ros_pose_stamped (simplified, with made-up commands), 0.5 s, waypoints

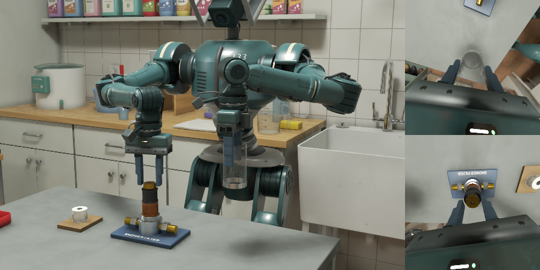R 536 -8 152, 0 0 -100, 22 -98 0, 39. L 507 209 227, -1 1 -100, -99 -12 0, 56. Base. Camera 1613 687 528, -87 -44 -20, -45 89 0
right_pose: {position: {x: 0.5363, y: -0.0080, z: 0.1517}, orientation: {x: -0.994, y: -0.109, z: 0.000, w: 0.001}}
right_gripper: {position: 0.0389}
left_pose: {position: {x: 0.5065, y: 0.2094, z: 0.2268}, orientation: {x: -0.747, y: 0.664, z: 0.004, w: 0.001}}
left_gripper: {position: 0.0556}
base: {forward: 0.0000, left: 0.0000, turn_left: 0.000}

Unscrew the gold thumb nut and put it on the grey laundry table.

right_pose: {position: {x: 0.5359, y: -0.0088, z: 0.1518}, orientation: {x: -0.902, y: 0.431, z: 0.002, w: 0.000}}
left_pose: {position: {x: 0.5065, y: 0.2094, z: 0.2272}, orientation: {x: -0.747, y: 0.664, z: 0.004, w: 0.001}}
left_gripper: {position: 0.0458}
base: {forward: 0.0000, left: 0.0001, turn_left: 0.000}
